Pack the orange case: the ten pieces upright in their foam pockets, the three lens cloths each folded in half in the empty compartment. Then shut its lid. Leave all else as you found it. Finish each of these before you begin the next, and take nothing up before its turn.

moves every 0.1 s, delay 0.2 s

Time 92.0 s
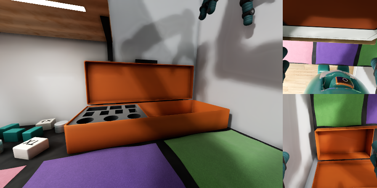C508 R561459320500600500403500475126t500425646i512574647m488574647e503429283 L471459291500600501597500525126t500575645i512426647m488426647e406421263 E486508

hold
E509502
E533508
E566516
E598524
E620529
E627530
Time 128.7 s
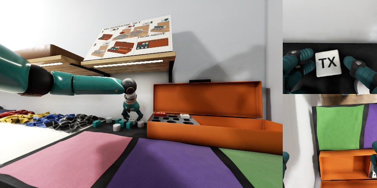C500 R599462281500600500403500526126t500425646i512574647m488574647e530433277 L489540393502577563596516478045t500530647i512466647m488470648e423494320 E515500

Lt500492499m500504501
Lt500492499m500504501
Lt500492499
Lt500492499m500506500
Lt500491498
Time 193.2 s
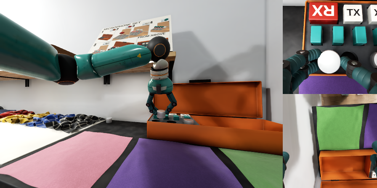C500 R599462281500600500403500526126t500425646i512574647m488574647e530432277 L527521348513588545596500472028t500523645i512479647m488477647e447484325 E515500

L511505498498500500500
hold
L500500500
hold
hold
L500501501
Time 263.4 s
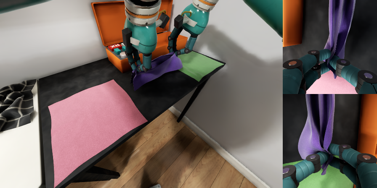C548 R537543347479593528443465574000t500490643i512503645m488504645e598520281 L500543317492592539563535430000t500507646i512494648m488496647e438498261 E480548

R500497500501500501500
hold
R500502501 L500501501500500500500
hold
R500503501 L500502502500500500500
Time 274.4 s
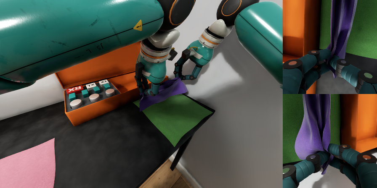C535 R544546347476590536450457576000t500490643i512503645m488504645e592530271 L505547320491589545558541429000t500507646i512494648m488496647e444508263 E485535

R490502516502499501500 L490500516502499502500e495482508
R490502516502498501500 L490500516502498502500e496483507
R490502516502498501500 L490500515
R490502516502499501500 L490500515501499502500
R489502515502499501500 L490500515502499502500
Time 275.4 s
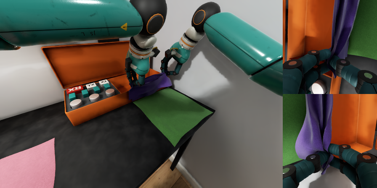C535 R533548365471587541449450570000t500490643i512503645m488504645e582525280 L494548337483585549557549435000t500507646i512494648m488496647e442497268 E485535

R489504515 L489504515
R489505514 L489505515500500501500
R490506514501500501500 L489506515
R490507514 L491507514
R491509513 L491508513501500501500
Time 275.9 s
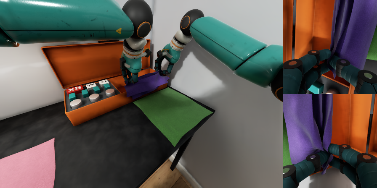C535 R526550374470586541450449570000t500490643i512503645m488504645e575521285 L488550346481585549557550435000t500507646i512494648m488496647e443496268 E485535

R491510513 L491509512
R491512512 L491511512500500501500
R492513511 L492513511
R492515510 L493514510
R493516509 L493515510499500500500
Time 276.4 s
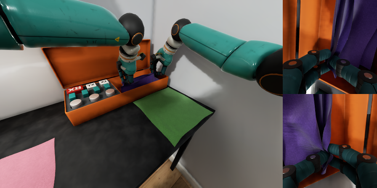C535 R521556381470586542450449570000t500490643i512503645m488504645e568517288 L483556353480585549556551435000t500507646i512494648m488496647e447496268 E485535

R494515509500500499500 L493515509
R494516508499500499500 L494515508
R495516506 L495516507
R497514505 L497513505500500499500
R498510503 L498509503
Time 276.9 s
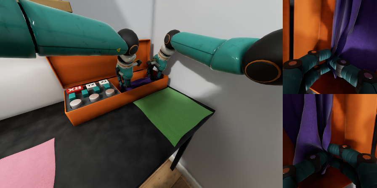C535 R518565386470586541449450570000t500490643i512503645m488504645e560512291 L479565358480585548556550434000t500507646i512494648m488496647e454498268 E485535

R498504502 L499505501
L499502500
hold
hold
Rt500509496i500493496m500493496 Lt500484492i500512494m500512494
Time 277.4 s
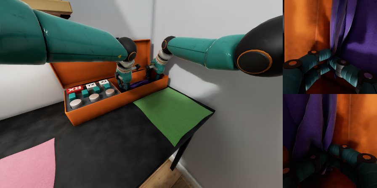C535 R517568387470586541449450570000t500490643i512503645m488504645e558510292 L478568359480586548556550434000t500507646i512494648m488496647e456498267 E485535

Rt500503499i500501499m500500499 Lt500494495i500504496m500503496
Rt500495502i500509501m500509501 Lt500506499i500494499m500492499
Rt500493503i500512502m500511502 Lt500510499i500491499m500489499
Rt500492503i500512502m500511502 Lt500511500i500489500m500488500
Ri500507501m500506501 Lt500507501i500493501m500493501
Rt500498500i500502500 Lt500502501i500497501
hold
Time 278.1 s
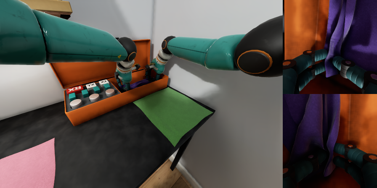C535 R517568387470586541449450570014t500484646i512515647m488515647e558510292 L478568359480586548556550434014t500516645i512485646m488485646e456498267 E485535

Lt500499500
hold
Lm500501500
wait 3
R498500503 L498500504501500501500
R495500506502500501500 L495499507502500501500
R492499508503500502500 L493498509503500501500
R493498508504500503500 L493497509504500502500
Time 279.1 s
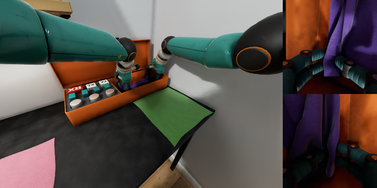C535 R516568388470586542450448569016t500483645i512516647m488516647e557509293 L477568360480585549556551435016t500517646i512484647m488484647e457498267 E485535

R495495507504500503500 L496495507504500502500
R498494503502500502500 L498494503503499501500
R499490501501500501500 L499490501502499501500
R500487500 L499487500
R501487499 L500487499
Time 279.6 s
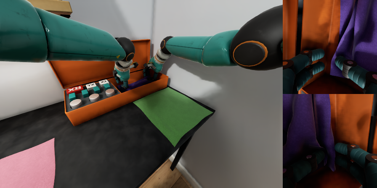C535 R514565391467582546452443567016t500483645i512516647m488516647e556508293 L475565363477581554555556438016t500517646i512484647m488484647e456497268 E485535

R502487498 L502488497
R503489496 L503489496499500499500
R504488495 L504489495
R505489493499500499500 L505490493499501500500
R506490492 L505491492
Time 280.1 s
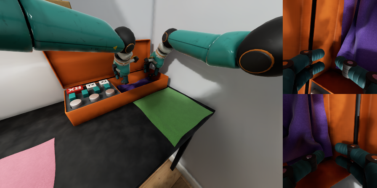C535 R515558390467582546452443567016t500483645i512516647m488516647e560511292 L476558362477581553555556438016t500517646i512484647m488484647e450495269 E485535

R506491492 L506491492499500500500
R506492493499500500500 L506492492499500499500
R505493493499500499500 L506494492499500499500
R505494492498500499500 L505495492498500499500
R506495491498500499500 L506495492498500499500
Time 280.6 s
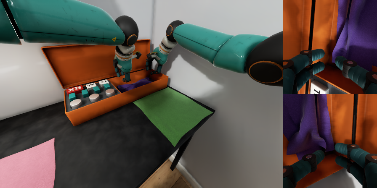C535 R518553385468583545451445568016t500483645i512516647m488516647e565515290 L479553357478582553555555437016t500517646i512484647m488484647e446493269 E485535

R507494491499500499500 L507494491498500499500
R508495490498500499500 L507495490
R507496490498500499500 L507495490498500499500
R507496490498500499500 L507497490498501498500
R508497490498500499500 L507497490
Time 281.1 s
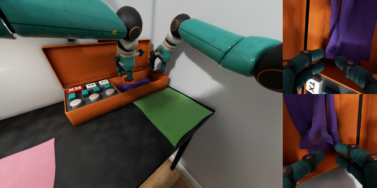C535 R522550380470585542450448569016t500483645i512516647m488516647e570517288 L483550352480584550556551435016t500517646i512484647m488484647e444492269 E485535

R506498492499500499500 L506499491499500499500
R504499494 L505500493
R502500496 L503500497499500500500
R501500499
hold
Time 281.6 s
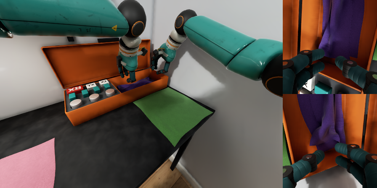C535 R525549376471586541450450570016t500483645i512516647m488516647e573519286 L486549348482586548557550434016t500517646i512484647m488484647e443493269 E485535

hold
R503499496499499499500t500496500i500504500m500504500 L503500495499500499500t500504500i500497500m500496500
R507500491t500487500i500513500m500512500 L507500490t500512500i500489500m500488500
R511500486498500498500t500480500i500521500m500520500 L510500486498500499500t500520500i500481500m500480500
R514500483497500498500t500475500i500526500m500526500 L513501482497500499500t500525500i500475500m500475500
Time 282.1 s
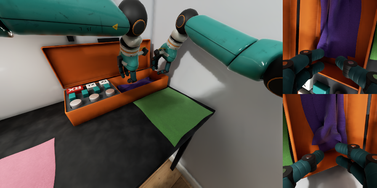C535 R526549374471587540449451570024t500479645i512520647m488520647e575520286 L487549346483586548557548434023t500521646i512481647m488481647e442493269 E485535

R515499483497500498500t500473500i500528500m500528500 L514501481497500498500t500527500i500472500m500472500
R515501482497500497500 L515501481497501498500t500520499i500479499m500479499
R515500482498500497500 L514500482497501498500t500512499i500487499m500487499
R514500483498500498500 L514501482497500498500
R514500484497500498500 L514501482497500499500
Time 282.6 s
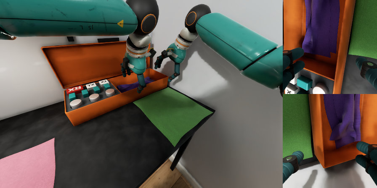C535 R534549364476590536447457573089t500446646i512553647m488552647e582524281 L495549336486589543558543431088t500553646i512448647m488448647e442494269 E485535

R514500484497500498500 L514500483497501499500
R514501484497500498500 L513500484496500498500
R514501484497500497500 L514502483496500498500
R514502485496500496500 L513503484495500498500
R514505485495500496500 L513505485493501498500
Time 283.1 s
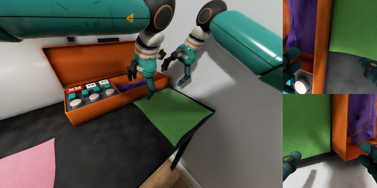C535 R542550355480593531445463575091t500445646i512554647m488553647e588526277 L503550326489592538559537428092t500555645i512446647m488446646e444495268 E485535

R513509485494500496500 L514509486493501498500
R514512486494500495500 L514512486493501499500
R514514487494500495500 L513514486493500499500
R513515487495500496500 L513515486493500498500
R513516487495500496500 L512516487493501498500
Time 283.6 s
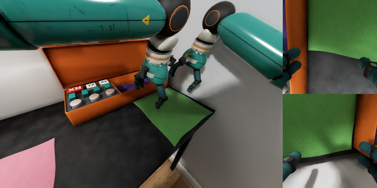C535 R550555347488597521443475578092t500445646i512554647m488554647e593527274 L510555318492596526559525423092t500555645i512446647m488446646e450498268 E485535

R512515488495500496500 L512515488493501498500
R511515488494500495500 L512515489493500498500
R511515488494500495500 L511515489492500498500
R511515490494500495500 L510515489492500498500
R510515491493500495500 L509515491492500498500e512509494
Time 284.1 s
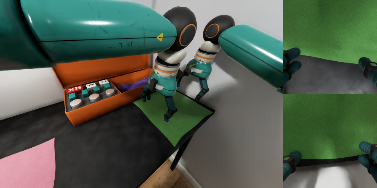C535 R557564340496599511441488580092t500445646i512554647m488554647e596528271 L517564311496599512559512420092t500555645i512446647m488446646e456502266 E485535

R507513492494500496500 L508513493494500498500
R504509495497500498500 L505509495496500498500
R502505497e503498500 L502504497498500499500
L501501499
R500500500500500500500
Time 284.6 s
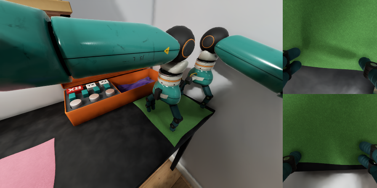C535 R560570336502600503441498581092t500445646i512554647m488554647e596528270 L521570307499600501559502419092t500555645i512446647m488446646e460505264 E485535

hold
hold
hold
R499499500
hold
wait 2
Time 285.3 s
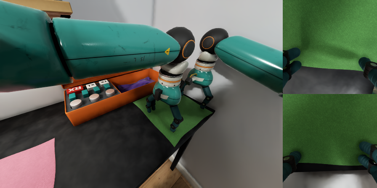C535 R560570336502600503441498581092t500445646i512554647m488554647e597528271 L521570307499600502559502419092t500555645i512446647m488446646e461505264 E485535

R500501500499501500500 L500501500499500500500
R500502500498501499500 L500503500498501499500
R501504500498500499500 L500505500498501498500
R501505499498500499500 L500506500498500498500
R501504499498501499500 L501505500498500499500
R501503500498501500500 L501503500498500499500
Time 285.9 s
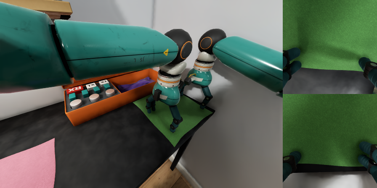C535 R561571336503600501441501581092t500445646i512554647m488554647e596528271 L521571307501600499558499419092t500555645i512446647m488446646e461506264 E485535

hold
hold
Rt500507500i500497500m500497500 Lt500492500i500504500m500505500
Rt500515500i500489500m500489500 Lt500484500i500512500m500512500
Rm500489500 Lt500486500i500512500m500513500
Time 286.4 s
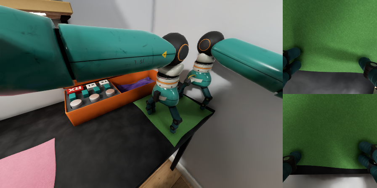C535 R561572336502600499442502581090t500446646i512554647m488554647e595528272 L521572307502600497558496419090t500554645i512446646m488446646e462506264 E485535

Rt500507500i500488500m500489500 Lt500493500i500513500m500513500
Rt500502500i500488500m500488500 Li500513500m500513500
Rt500501500i500488500m500488500 L501501499t500499500i500512500m500512500
Rt500503500i500488500m500488500 Lt500497500i500512500m500512500
Rt500510500i500488500m500495500 Lt500490500i500505500m500505500
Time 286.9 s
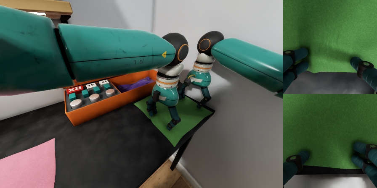C535 R560572336502600499442502582065t500459646i512542647m488539647e595528272 L521572307502600497558497419063t500541645i512461646m488461646e462506264 E485535

Rt500505500i500495500m500495500 Lt500495500i500505500m500505500
Rt500505500i500495500m500496500 Lt500495500i500505500m500505500
Rt500503500i500495500 Lt500497500
Li500502500m500502500
Lt500490498i500507499m500507499
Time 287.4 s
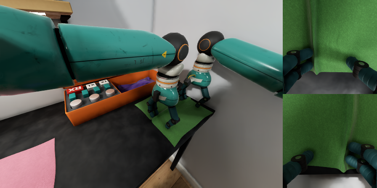C535 R560572336502600499442502582051t500466646i512537647m488532647e595528272 L521572307502600497558497419050t500534646i512467647m488466647e462506264 E485535

Ri500499500 Lt500484496i500512498m500513498
Rt500505499i500496499m500496499 Lt500484495i500514497m500514497
Rt500501500i500496500m500499500 Lt500507502i500498501m500499501
R501502499t500503499i500497499m500497499
Rt500498500i500494500m500501500
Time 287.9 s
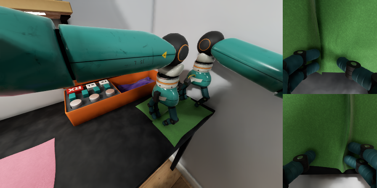C535 R560572336502600499442502582045t500470645i512535647m488529647e595528272 L521573307502600497558496419025t500519642i512477645m488477645e462506263 E485535

Ri500494500 Li500495501m500495501
Ri500493500 L499501501t500501500i500496501m500496501
R500500500500500500500i500493500 L500500500i500496501m500496501
Ri500493500 Lm500495501
Li500496500m500496500
hold
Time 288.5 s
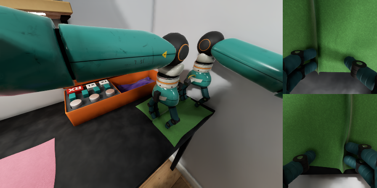C535 R560572336502600499442502582044t500469645i512530647m488530646e595528272 L521572307502600497558496419044t500531646i512470647m488470647e462506264 E485535

hold
Ri500500499
Rt500505500i500494500m500495500 Lt500495500i500504500m500504500
R500501500i500495500 L500501500i500505500m500505500
Lt500495500i500505500
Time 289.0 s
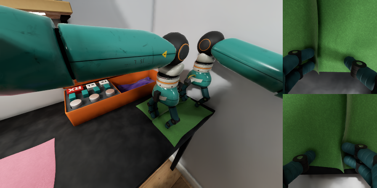C535 R561572336503600499442502582041t500469645i512526646m488529646e595528272 L521572307502600497558496419045t500530646i512468647m488468647e462506263 E485535

Rt500505500i500495500m500495500 Lt500494500i500505500m500505500
Rt500505500i500495500m500495500 Lt500494500i500505500m500505500
Ri500495500 Lt500494500i500505500m500505500
Rt500505500i500495500m500495500 Lt500494500i500505500m500505500
Rt500504500i500494500m500495500 Lt500494500i500506500m500505500
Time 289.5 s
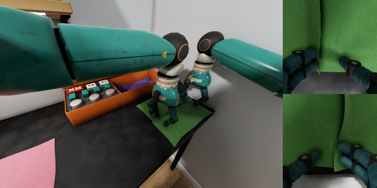C535 R561572336502600499442502582027t500477645i512520647m488522646e595528272 L521572307502600497558496419030t500521646i512473647m488475647e462506263 E485535

Rt500504500i500494500m500495500 Lt500494500m500505500
Rt500504500i500494499m500495500 Lt500494500i500506500m500505500
Rt500504500i500493499m500495500 Lt500494500i500506500m500505500
Rt500504500i500493499m500495500 Lt500494500m500505500
Rt500504500m500495500 Lt500494500i500502499m500505500
